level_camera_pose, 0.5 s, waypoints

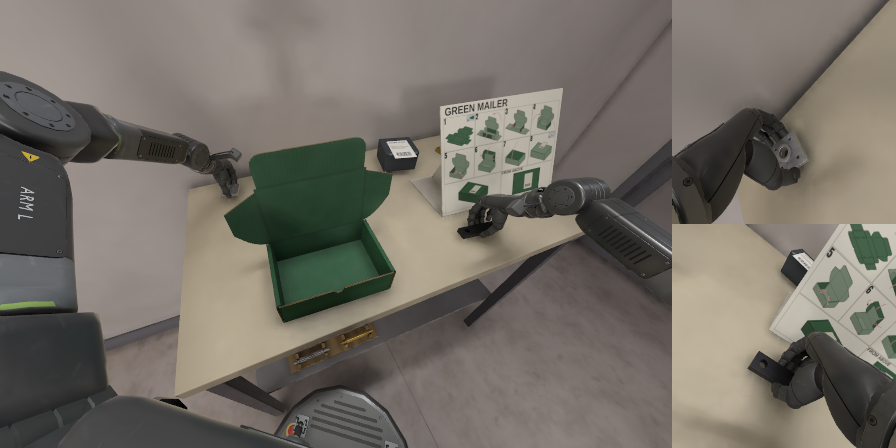R 388 483 429, -7 100 -2, -28 0 96, 25, tips 15 26 124, 21 66 125, 3 67 125, -13 66 122, -27 64 109. L -353 484 614, 0 100 1, 9 1 -100, 51, tips 15 -13 124, 21 -79 125, 4 -78 126, -13 -76 121, -28 -74 109. Base. Head 13 45. Camera 1384, -1 73 68, 100 1 0
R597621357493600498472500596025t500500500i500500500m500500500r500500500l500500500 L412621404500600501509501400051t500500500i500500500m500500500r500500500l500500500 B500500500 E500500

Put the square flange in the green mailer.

R597610357493600499472499596010t501515496i500491498m500496499r500499500l500501500 L412611403500600501509501400036t501481497i499509499m501508498r500501500
